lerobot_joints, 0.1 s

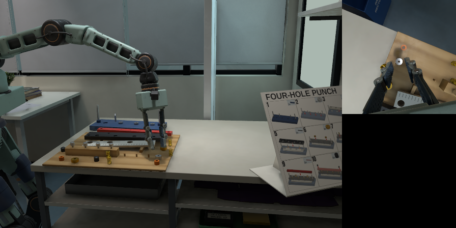R joints 20 71 3 43 -13 59 53, 701 -275 69, 8 -19 -98, -91 -41 0, 35. Torso joints 391. Base. Camera 684 -1317 439, 6 97 -25, 100 -7 -2
{"j1.pos": 20.1, "j2.pos": 70.7, "j3.pos": 2.9, "j4.pos": 43.2, "j5.pos": -13.4, "j6.pos": 58.6, "j7.pos": 52.9, "grip.pos": 25, "t1.pos": 391.3, "forward.pos": 0.0, "left.pos": 0.0, "turn_left.pos": 0.0}

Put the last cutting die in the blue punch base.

{"j1.pos": 20.0, "j2.pos": 70.4, "j3.pos": 2.9, "j4.pos": 43.6, "j5.pos": -13.4, "j6.pos": 58.3, "j7.pos": 53.0, "grip.pos": 25, "t1.pos": 391.3, "forward.pos": -0.1, "left.pos": -0.2, "turn_left.pos": 0.0}
